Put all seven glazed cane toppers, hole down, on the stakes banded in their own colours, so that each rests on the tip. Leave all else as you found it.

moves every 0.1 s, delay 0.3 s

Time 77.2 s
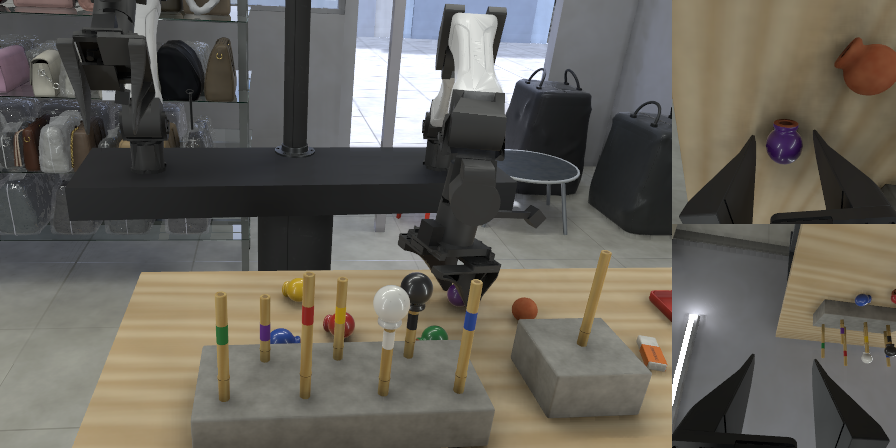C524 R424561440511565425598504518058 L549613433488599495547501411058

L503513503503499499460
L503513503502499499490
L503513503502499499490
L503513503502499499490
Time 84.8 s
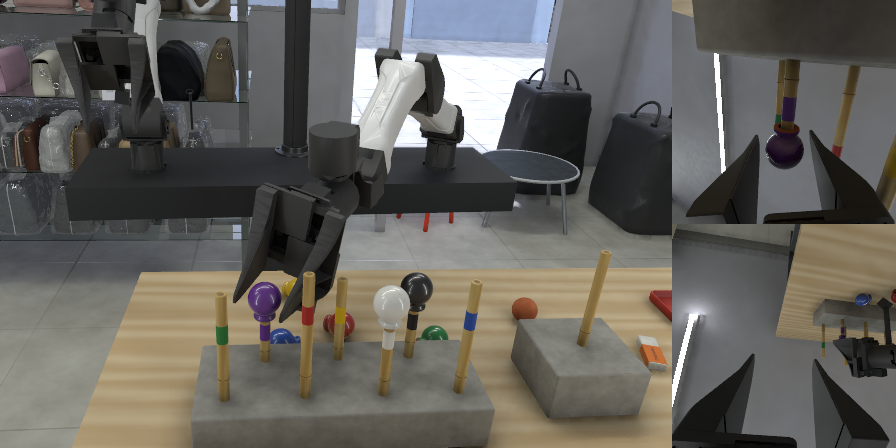C524 R424561440511565425598504518058 L482582375466507406592521468051

L549485535515482498500
L553489531518480497514
L557495526521477496500
L561504522524475495500
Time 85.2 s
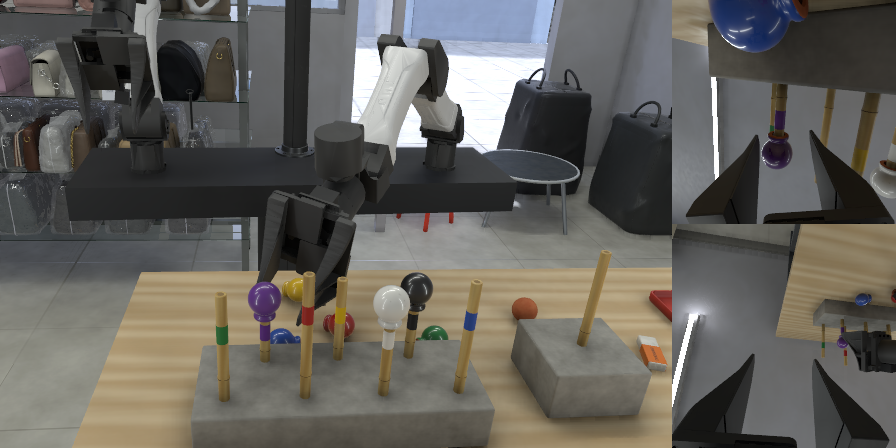C524 R424561440511565425598504518058 L487587382470517406594521474051

L566514522527474494500
L568522524529474493500
L566532525530475492500
L561536525530476492500
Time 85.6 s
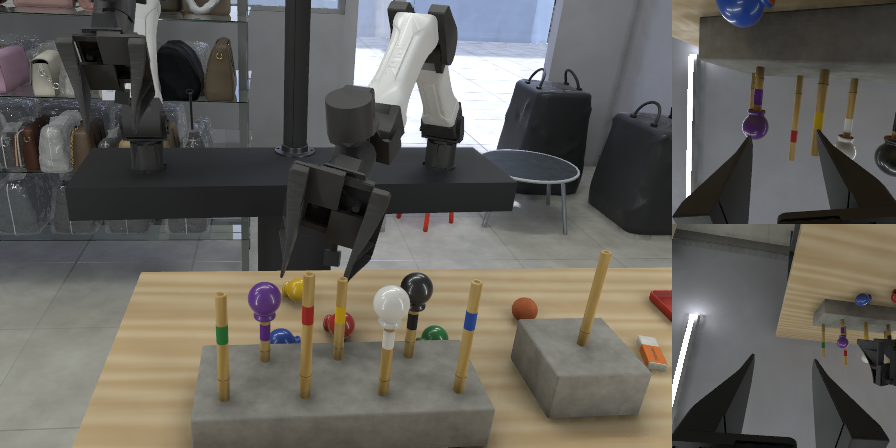C524 R424561440511565425598504518058 L498582389484528405597522490065

L558528523528476492500
L557521520526476493500
L558521518525476493500
L558526516524476493500
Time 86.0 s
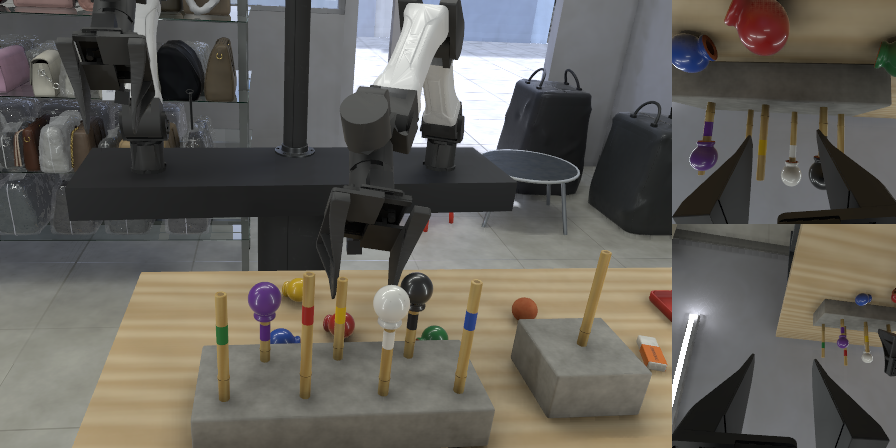C524 R424561440511565425598504518058 L513592395504551414598516514065

L554534511520479495500
L545538506515482496500
L534544509513487497500
L524546512511491497500
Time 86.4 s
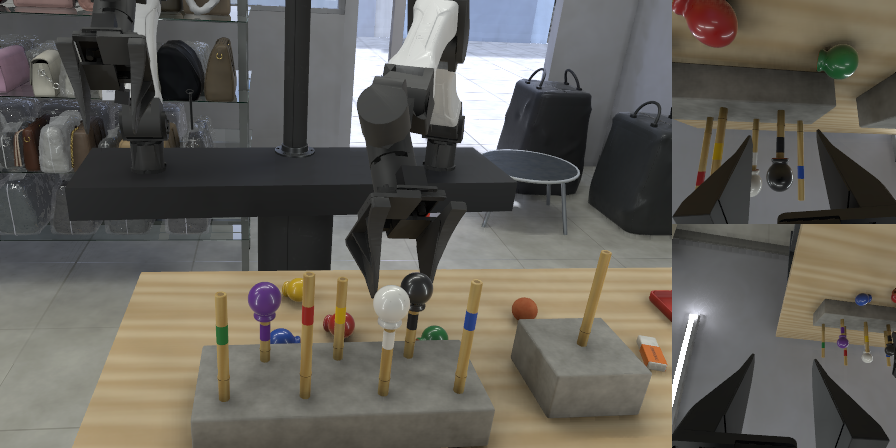C524 R424561440511565425598504518058 L524591397519563425594510533065

L515539512509494497500
hold
hold
hold
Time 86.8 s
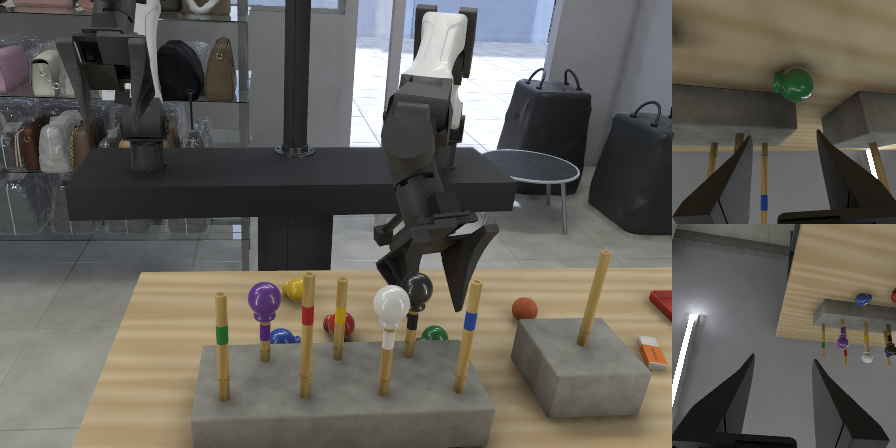C524 R424561440511565425598504518058 L535599398530571436589503545065

L506523505503498499500
L506530505502498499500
L506539506
L506545506
L507546507503498499500
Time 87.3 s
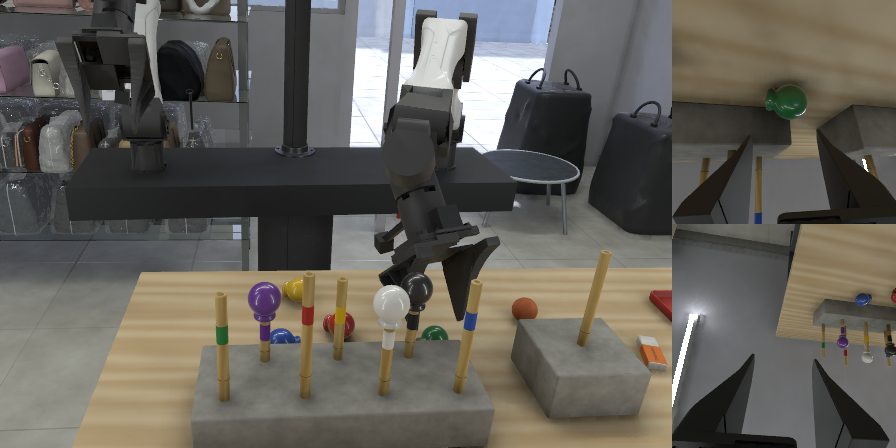C524 R424561440511565425598504518058 L535602399531572438588502547065

L507542506
L506534505502498499500
L506526504
L505519502501498499500
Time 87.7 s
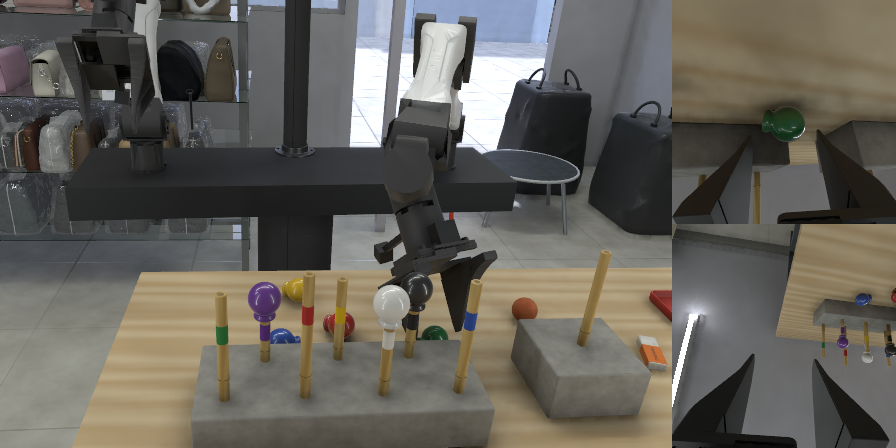C524 R424561440511565425598504518058 L536608401532573440588500547065

L505517502501498499460
L506517503502498499460
L506517503502498499460
L506517504502498499490
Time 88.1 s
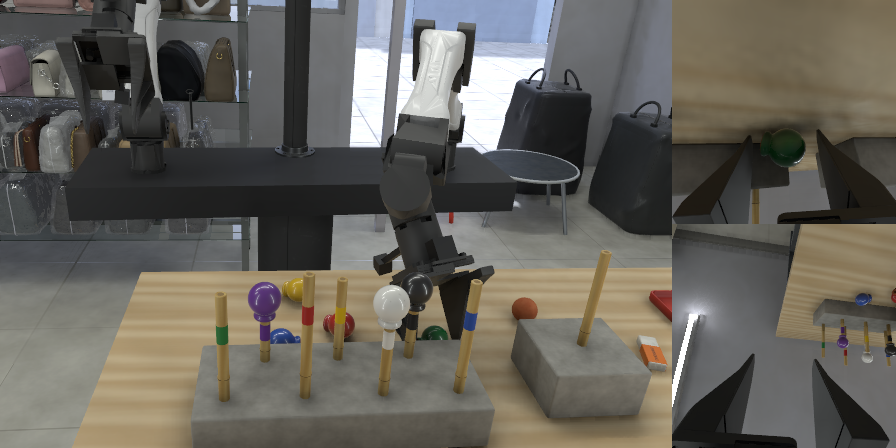C524 R424561440511565425598504518058 L536613402532573440588500547065

L506517504502498499490
L506517504502498499490
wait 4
L500493500500501500500
L493472498499505501500
L482464499498512501500
L469459503497520501500
L456456507497527502500
L445456512496533502500
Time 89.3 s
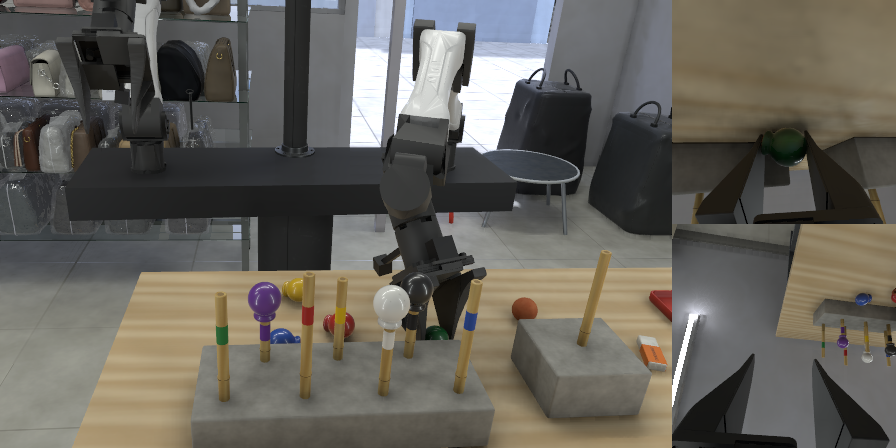C524 R424561440511565425598504518058 L536612401532573440588500547041

L436462517496536502500
L432470520496538502500
L433477522497538501500
L435481522497538501500
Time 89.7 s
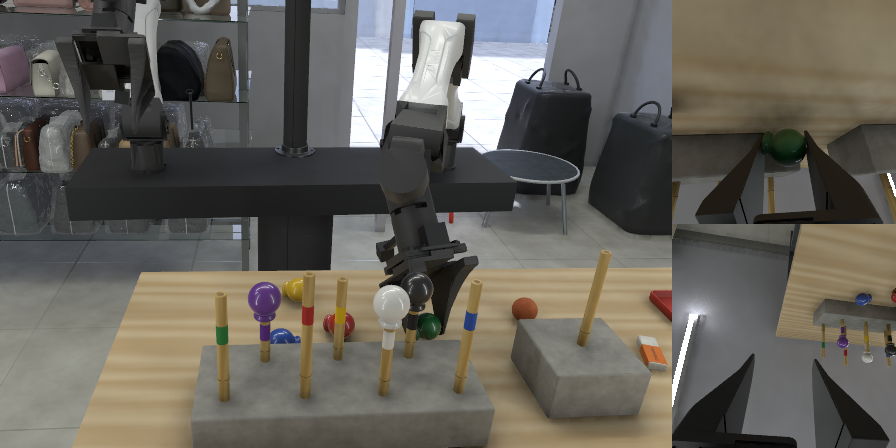C524 R424561440511565425598504518058 L530607403523574437594500534041

L436481521497538501500
L436481520496538502500
L435488520496538502500
L434495521497538502500
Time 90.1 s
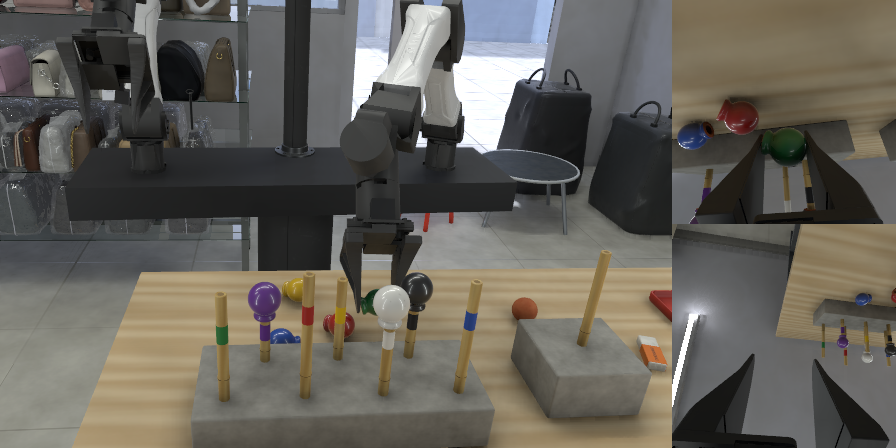C524 R424561440511565425598504518058 L514604409503575434600501505041

L434500522498537502500
R500500500501500500500 L436504523498536501500
L442508524499534501500
L448512523500532500500
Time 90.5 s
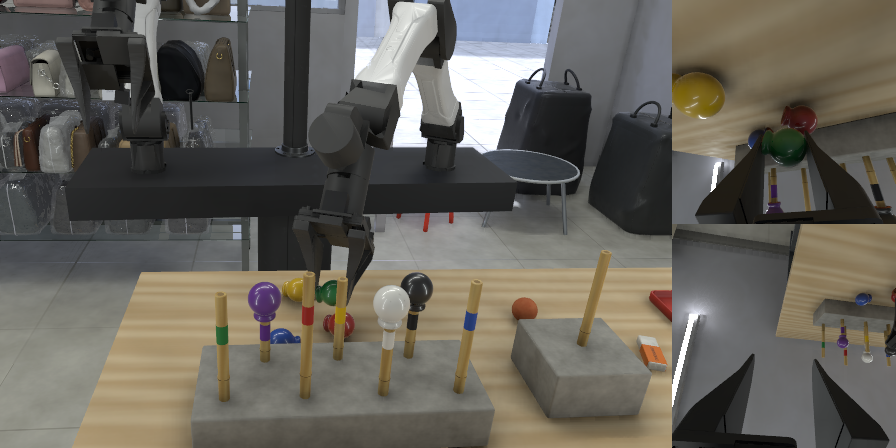C524 R424561440511565425598504518058 L499604415483575436597501475041

L452515520500529500500
L456516518500526500500
L459514513498523501500
L461512509497520502500
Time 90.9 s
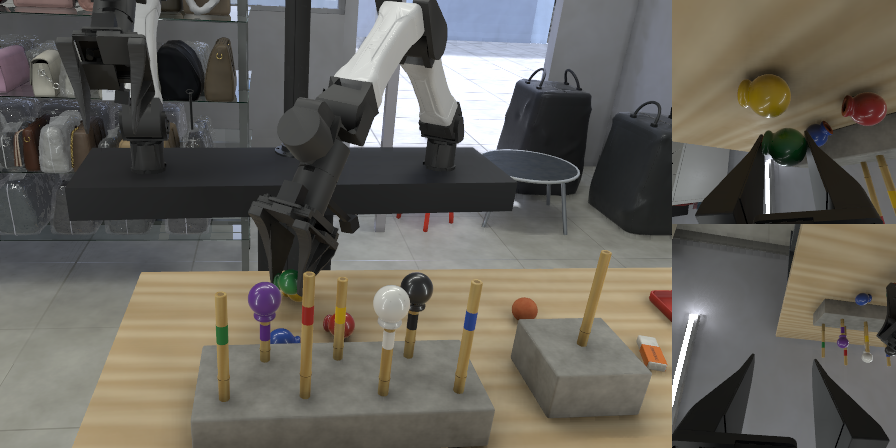C524 R424561440511565425598504518058 L484604421466575444586502449041

L467516507497516502500
L473521505498513502500
L481527506499509501500
L489531507501506500500
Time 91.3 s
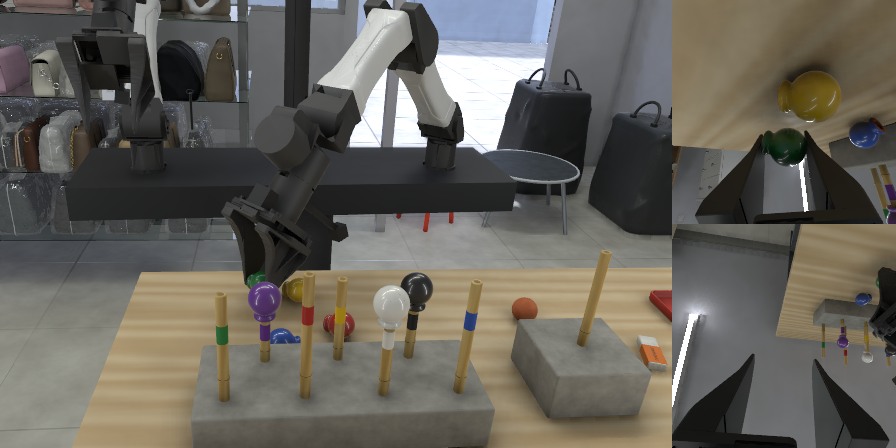C524 R424561440511565425598504518058 L474607425455575451575502434041

L492527506
hold
L496521506501503499500
hold
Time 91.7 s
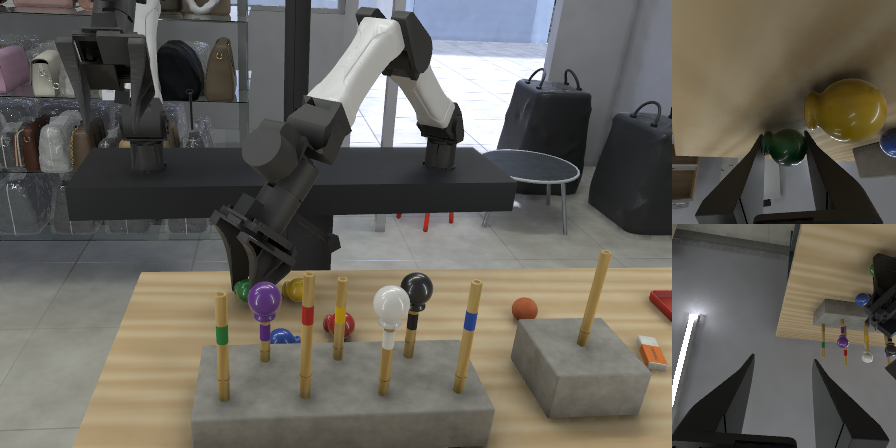C524 R424561440511565425598504518058 L470612427451575455569502428041

L498519507502503498506
L499509503501501499500
R501500500 L500499500500500500525
R504500499505498503500 L500497499
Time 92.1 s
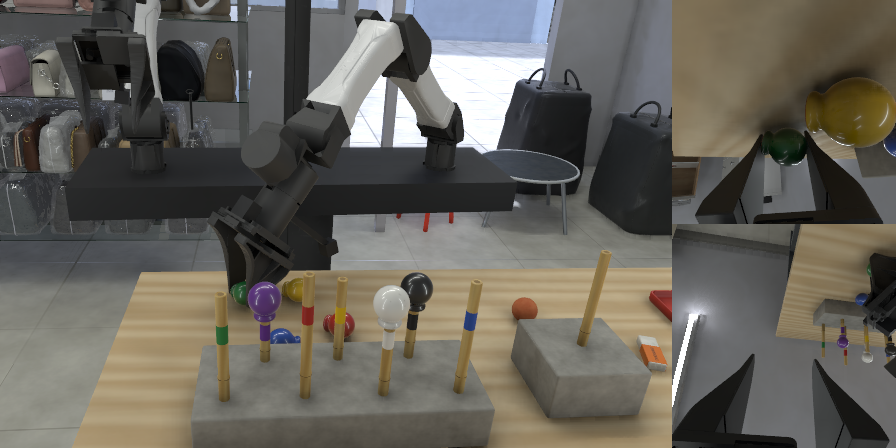C524 R424561440511565425598504518058 L469612426450574454569502427041

R509502497509496506500 L500494499500499501500
R518511494515493509500 L503480498499497501500
R527519492520489511500 L508463498499495501500
R535529492524487512500 L519446498496490502500
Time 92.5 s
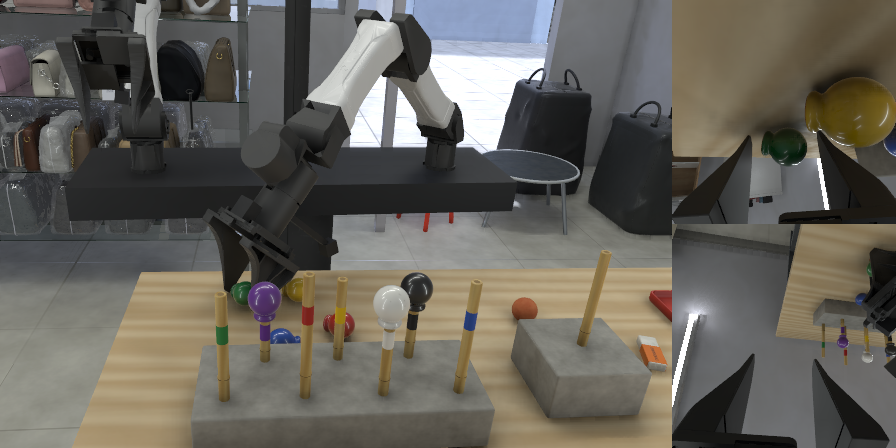C524 R425561440511565425598504518058 L469612426450574454569501427066

R538537494527485512500 L533430500493485504500
R541541495528484512500 L550426506492480505500
R541540496528483512500 L566432512492477505492
R539539497528483512500 L578447515493475504500
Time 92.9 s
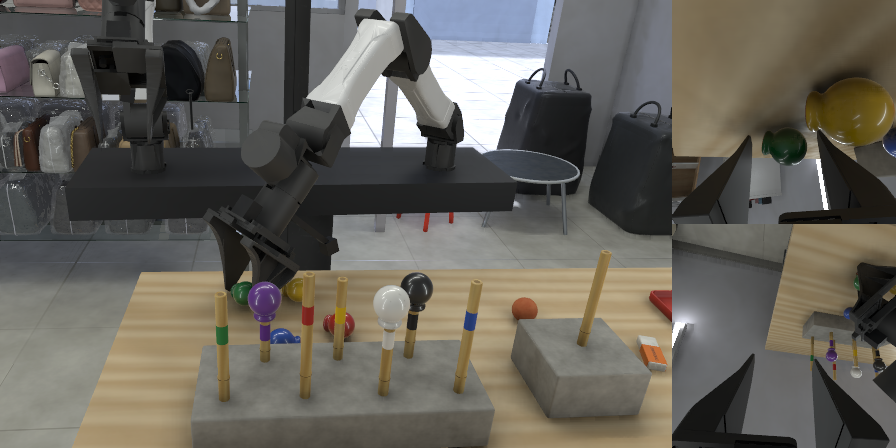C524 R431564437513574434596507526058 L470611426451574454570502429066

R538537498528483512500 L584462521496474502500
R536537499529483512500 L586473527498475501500
R536537499530483512500 L586476532500476500500
R538537499530483512500 L585473533499476500500
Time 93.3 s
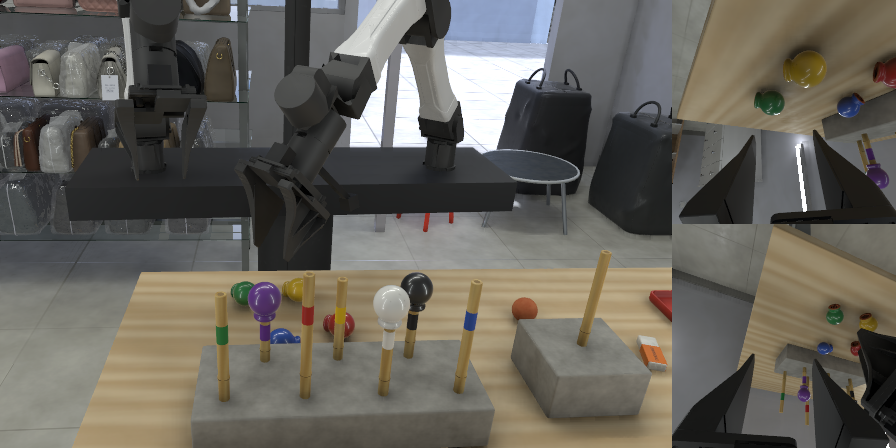C524 R443575435512589455591508541058 L483593430457570443579500439058

R540538498530483511500 L584470532498476501500
R540538496526484510500 L583468533498476501500
R538539494521485507500 L582470536498477500500
R534540489513488504500 L581473539500477500500
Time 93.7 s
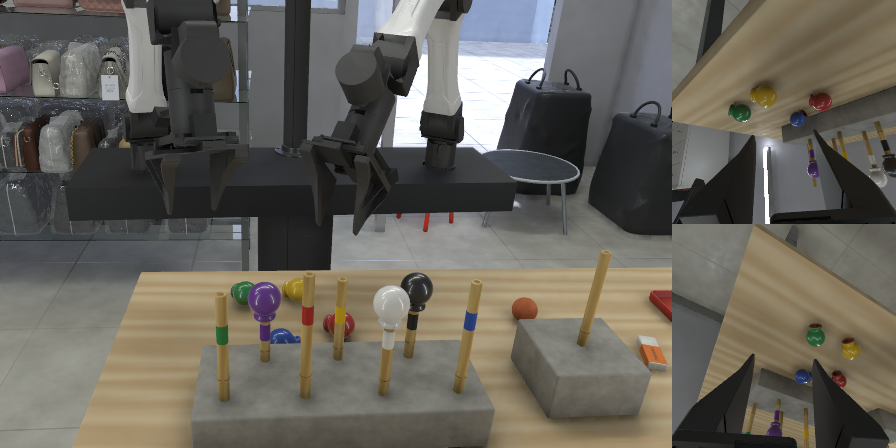C524 R454584431507597477583507555058 L506588440470571437590500456058

R529540487507491501500 L578476541501478500500
R518537494505494501500 L576478541502480500500
R509532502505496501500 L574479541502481501500
R503526506505497501500 L573477537501482501500
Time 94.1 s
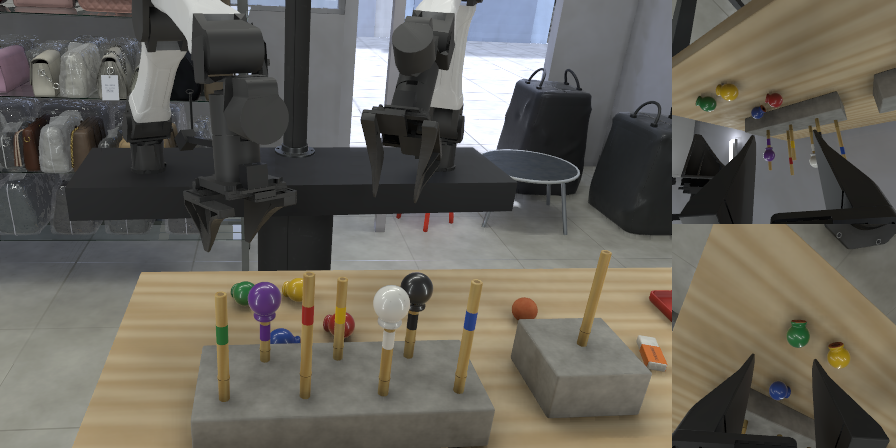C524 R466594426501600494575503566058 L526579448482568429597499475058

L572474533500482502500
L567471528498483502500
L561469524497484501500
L552472520497486501500
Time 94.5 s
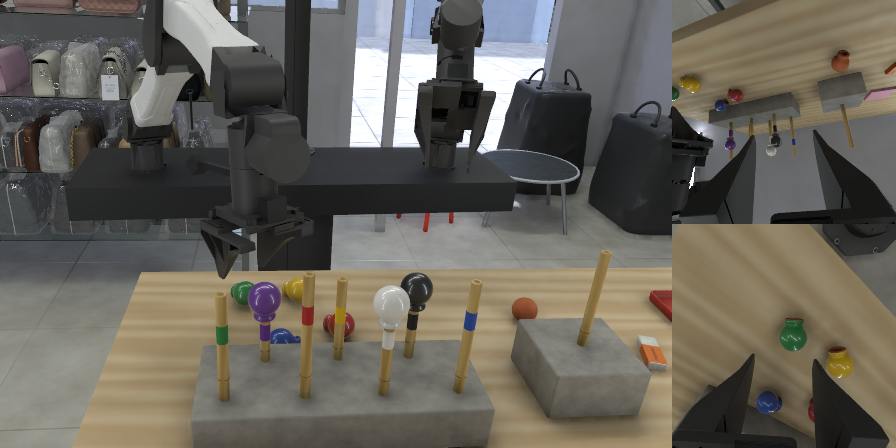C524 R470601424501600496573502569058 L546570457495565424600500493058

L542474516496489500500
L528477510497493500500
L516481506497496500500
hold
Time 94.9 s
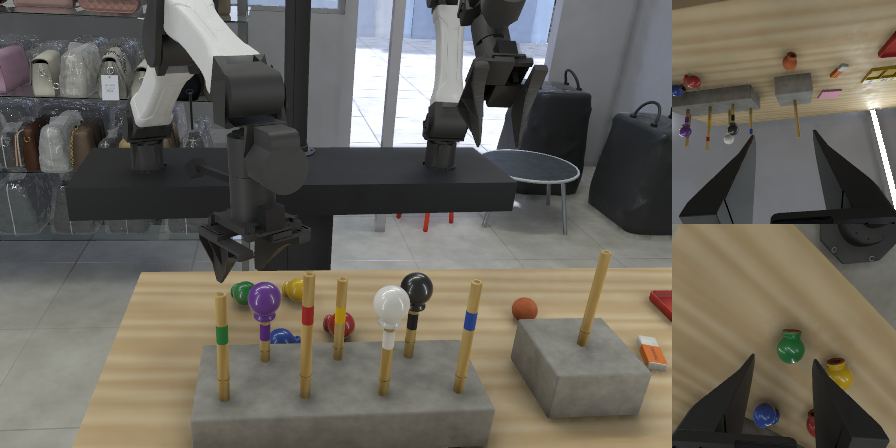C524 R469602425500600498573502569058 L565562463508562422599501512058

L502489502
R503513504503499500500
R507521504504500498500
R511531503505501496500
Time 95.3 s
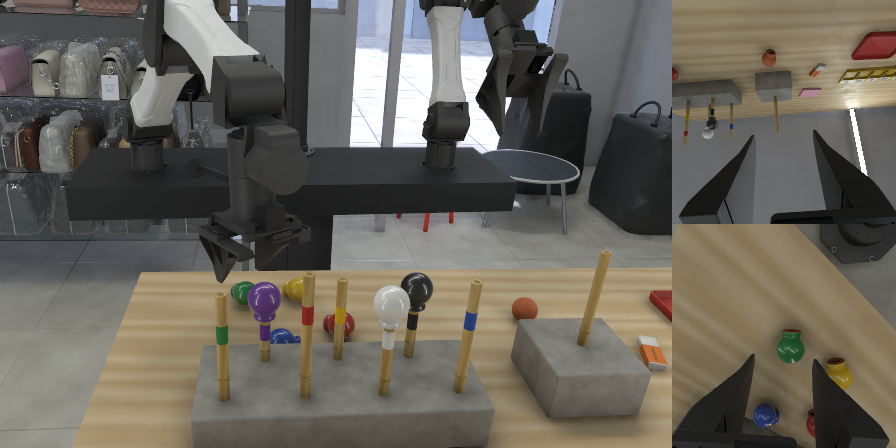C524 R470602425500600498572502569058 L572559466514561422598502519058

R512540503
R510546503
R506544506505501498500
R502538509505501499500
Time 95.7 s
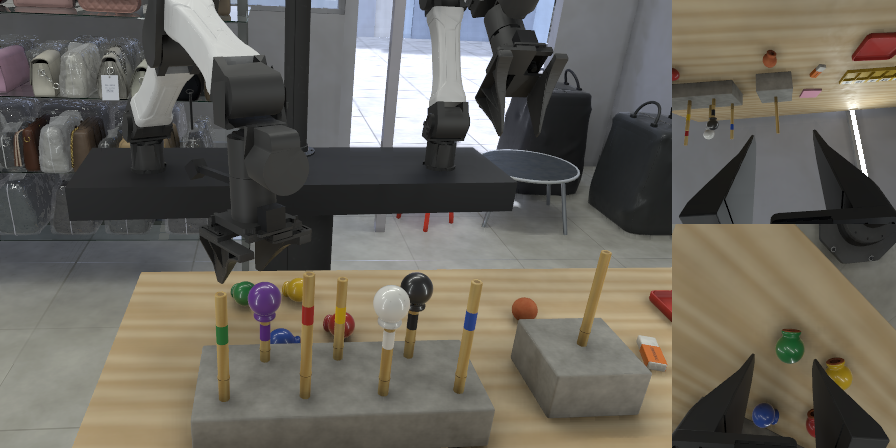C524 R470603425500600498573501569058 L571559466514561422598502519058

hold
R501521507
hold
R502514504502501500460
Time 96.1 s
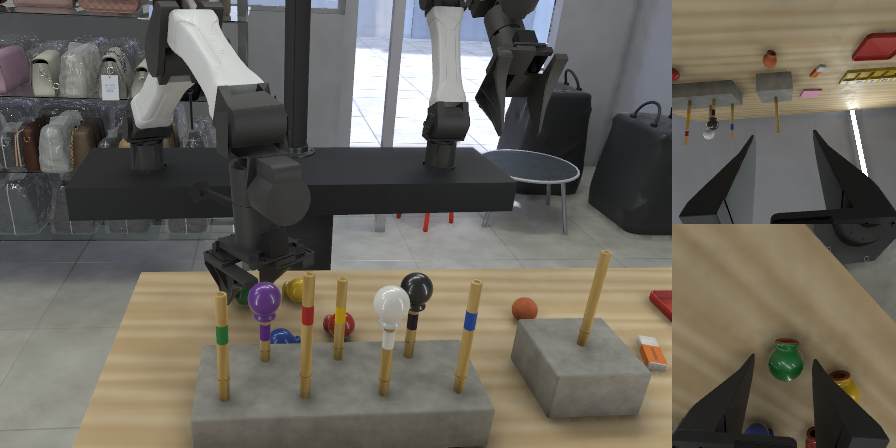C524 R471611426502600501573498569058 L571559466514561422598502519058

R502513504502501500460
R503513505503501499460
R504513507503501499467
hold
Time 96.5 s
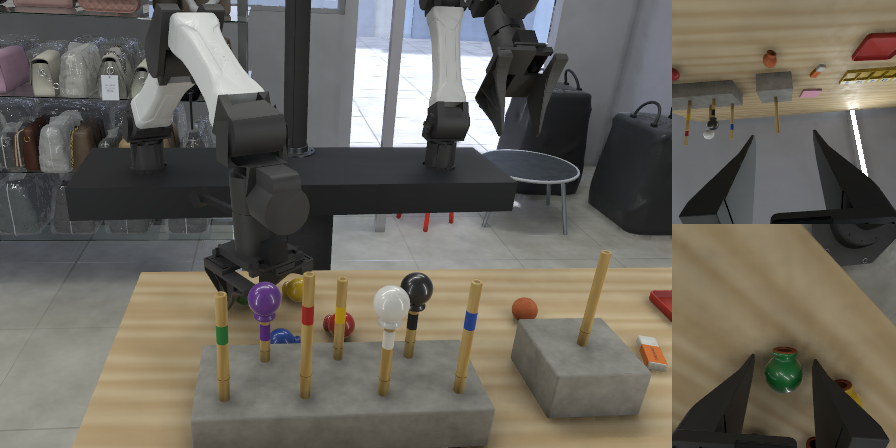C524 R471613426501600502573498569050 L571559466514561422598502519058

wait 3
R503489502501501498500
R503467496498501497500
R508453483492502493500
R513441469485503489500
R517432454477504484500
R516428445471505481500
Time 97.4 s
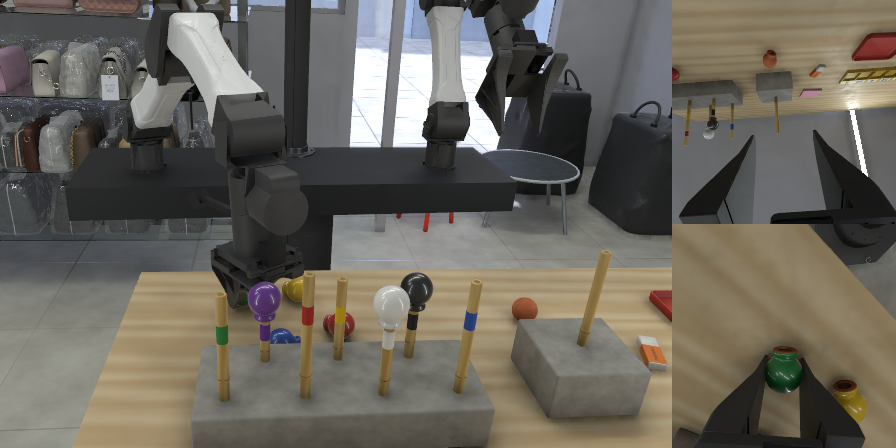C524 R471613426501600502573498568033 L572559466514561422598502519058

R513430439468506479500
R510435437467507479500
R509441437467507479500
R508446440468507479500
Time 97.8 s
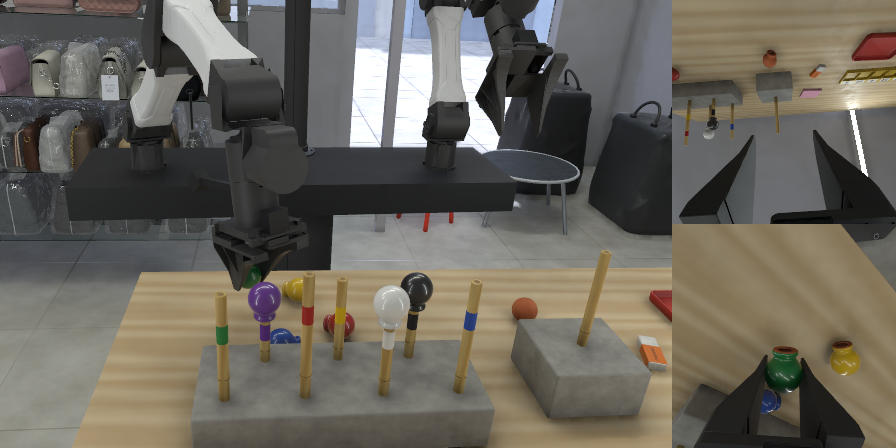C524 R473601418510599489574500567033 L572559466514561422598502519058

R509449441469507479500
R509447440468507479500
R508443439467507478500
R507439440466507477500
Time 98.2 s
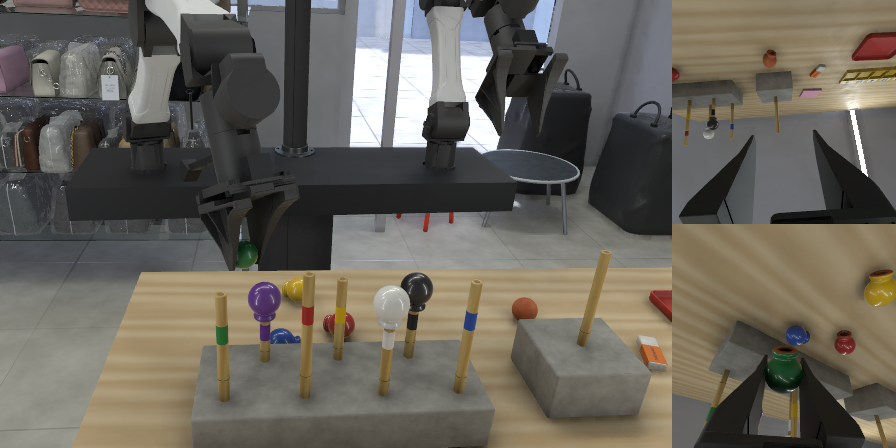C524 R474589404523590464578504562033 L572559466514561422598502519058

R506436440465507477500
R506436440464507477500
R505443437464507477500
R504450435465508478500
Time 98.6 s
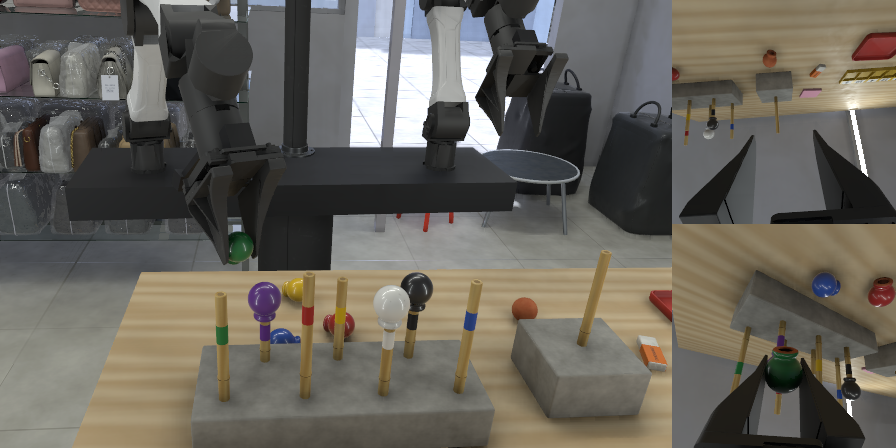C524 R475580391533576444583505556033 L572559466514561422598502519058

R502453436466508479500
R500452439467508480500
R501456444470508482500
R501469451475506484500
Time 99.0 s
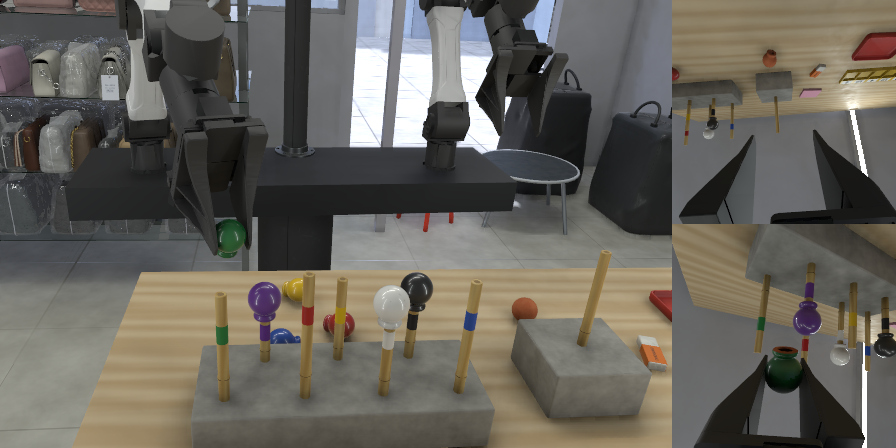C524 R476571378539554426587504549033 L572559466514561422598502519058

R502488458481505488500
R502502463487504491500
R502508468
R501507473
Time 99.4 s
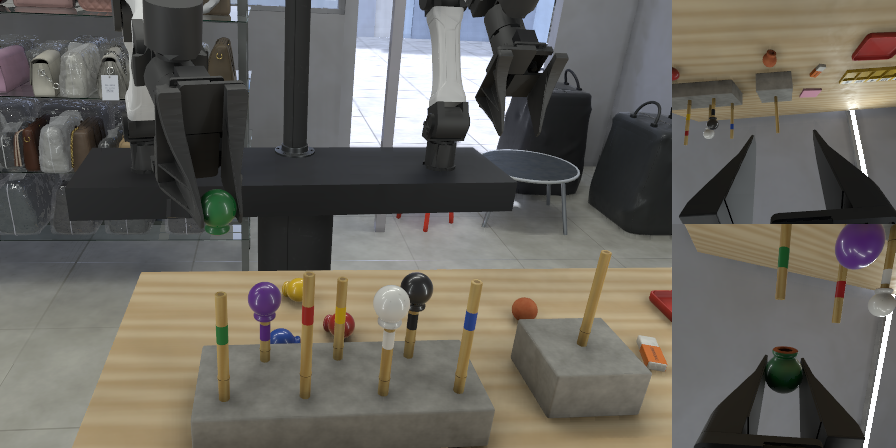C524 R476559365541529414590502543033 L572559466514561422598502519058

R500502479
hold
hold
hold
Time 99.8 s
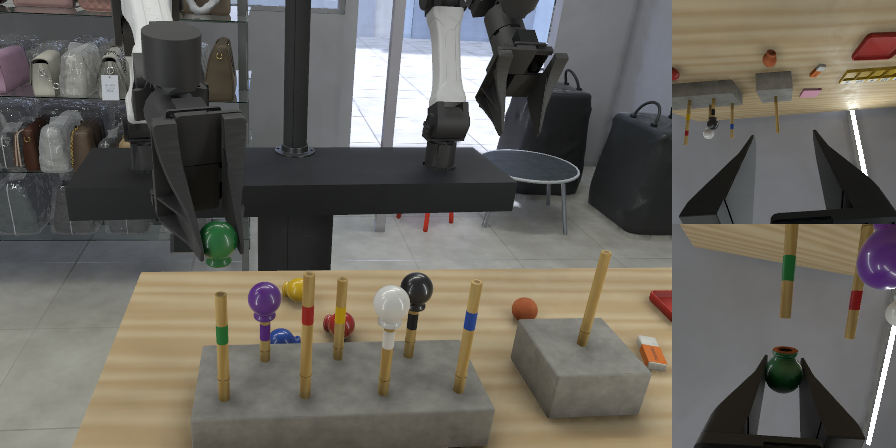C524 R478565359541523412591500542033 L572559466514561422598502519058

hold
hold
R498503494499502499500
R498512495501502501500
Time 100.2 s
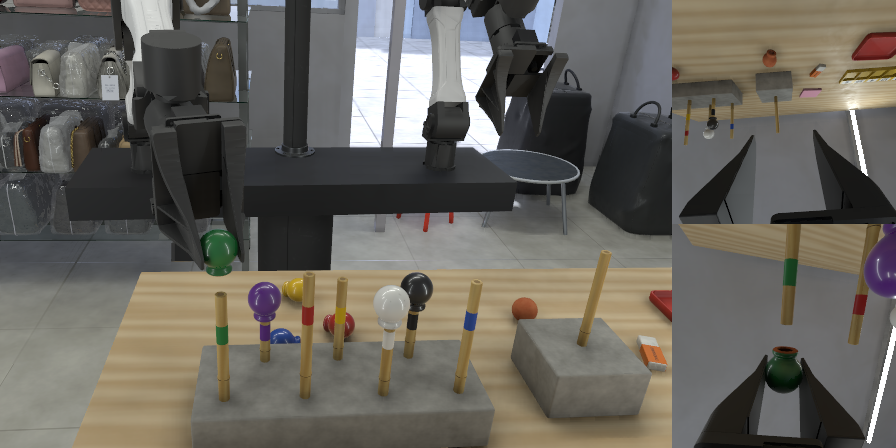C524 R478565358541522411591500542033 L572559466514561422598502519058

R498517496502502501500
R499521496
R499524496503502502500
R498526496503501502500
R498526496503501502500
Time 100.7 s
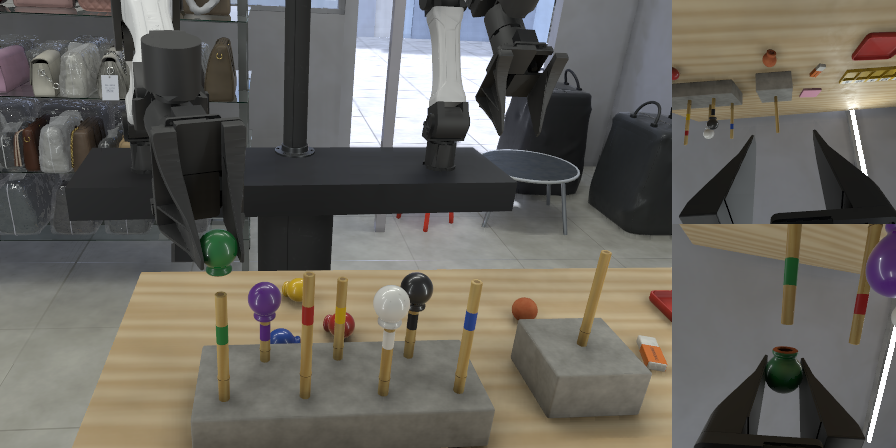C524 R478566357541522411591500542033 L572559466514561422598502519058

R498526495
R499525494
R500524493500501500500
R499528493501501501500
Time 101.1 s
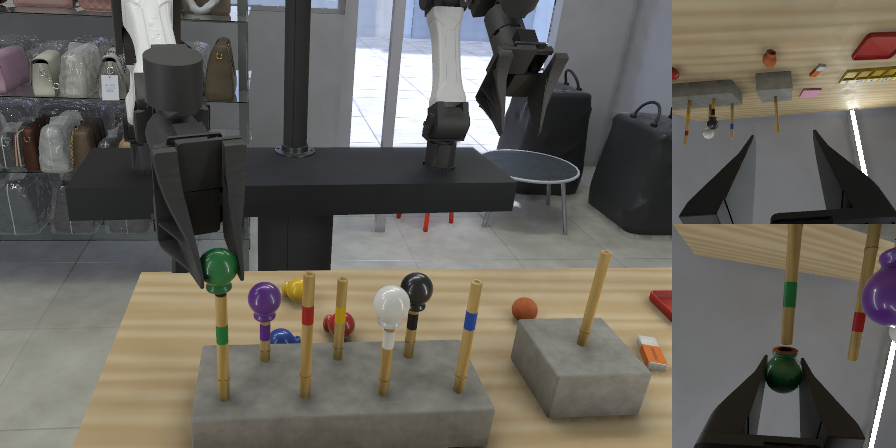C524 R478571357540525412591500542033 L572559466514561422598502519058

R499530494
R499524495
hold
hold
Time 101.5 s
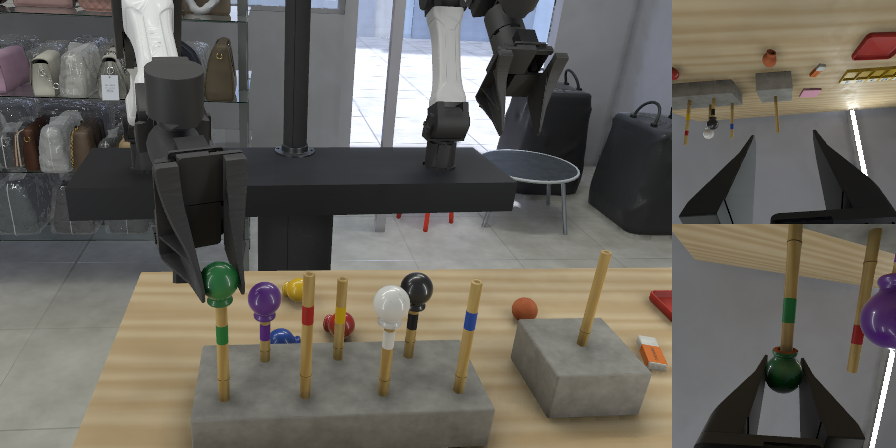C524 R478574357540526412591500542033 L572559466514561422598502519058

R500497496498501500508
R501488497497500499525
R501486497
R501486497
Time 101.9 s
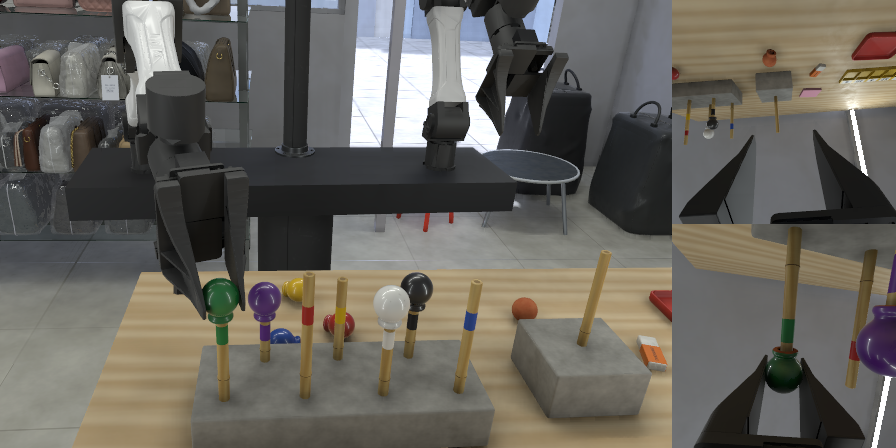C524 R478577357540527412591500542033 L572559466514561422598502519058

hold
R500486499
R498486511500499501500
R496486527504497504500
R495491546511496508500
R496495563517495512500
R510491572520493515500
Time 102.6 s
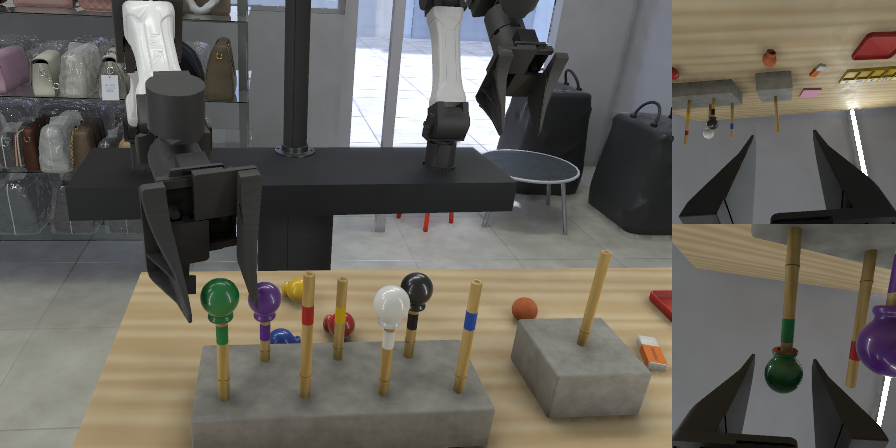C524 R479577357540526412591500542058 L572558466514561422598502519058

R526493576522490516500
R538512576525488518500
R542535574528487519500
R541551571529487520500
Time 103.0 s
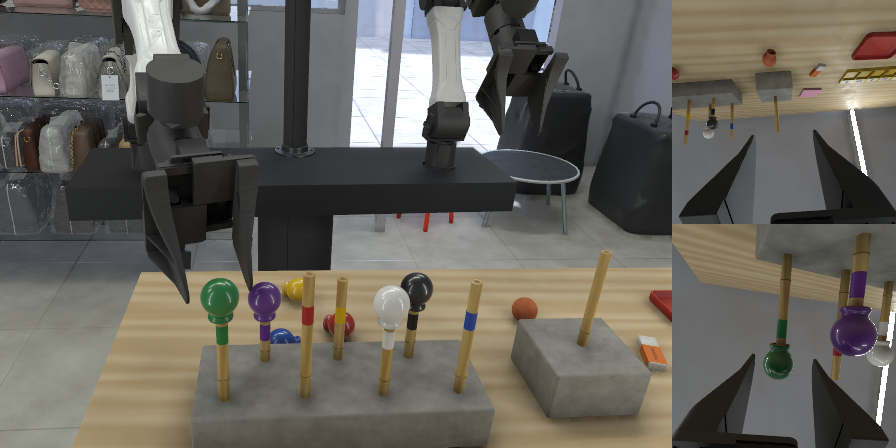C524 R477577367540537416590502544058 L572558466514561422598502519058

R539554565528489519500
R538553555524490517500
R537554549521492515500
R533554541517493512500
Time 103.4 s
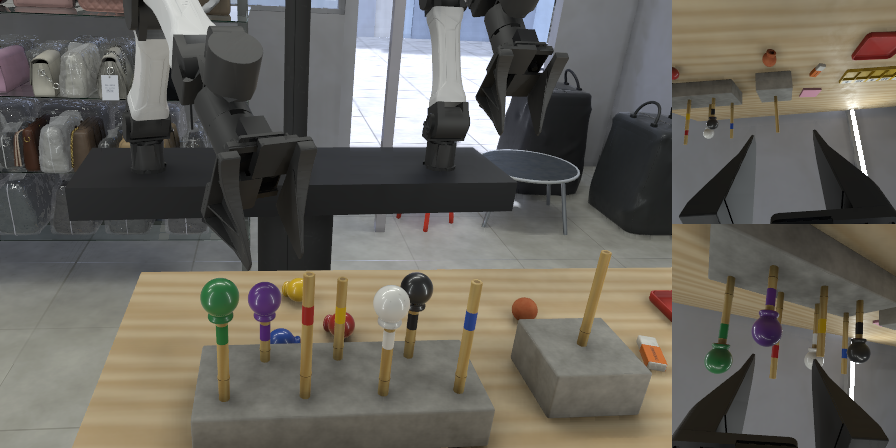C524 R489579386544556430583504555058 L572558466514561422598502519058

R530550533513494510500
R524548524509496507500
R518547517506497505500
R509544513505499505500
